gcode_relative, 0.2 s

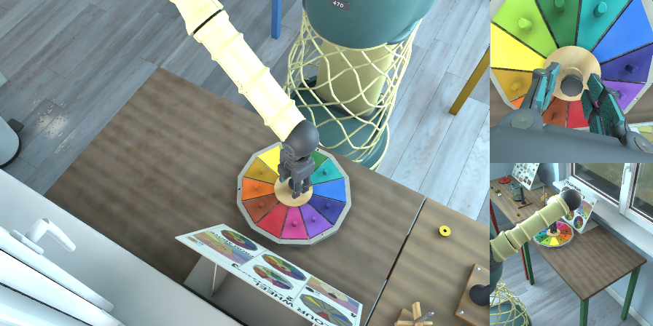R 666 129 871, 0 0 -100, 43 90 0, 48. Camera 1171 335 1977, -39 -28 -88, -53 85 -4

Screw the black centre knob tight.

G91 G1 X0.1 Y0.3 Z-0.7 A0.0 B0.0 C22.7 S47.5
